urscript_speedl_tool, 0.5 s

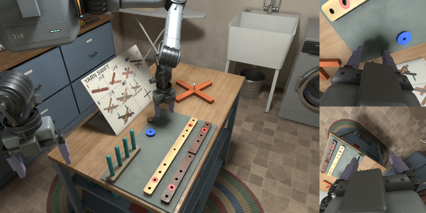R -294 459 381, 0 100 0, -94 0 -35, 94. L 1 715 894, 0 100 0, -89 0 -46, 62. Base. Camera 789, -2 61 79, 100 3 0

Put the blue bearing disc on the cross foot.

speedl(in_tool([0.000, 0.000, 0.000, 0.00, 0.00, 0.00]), a=5) # right
rq_move(0) # right
speedl(in_tool([0.070, 0.171, 0.032, 0.01, 0.01, 0.09]), a=5) # left
rq_move(86) # left
set_base([0.000, 0.000, 0.000])
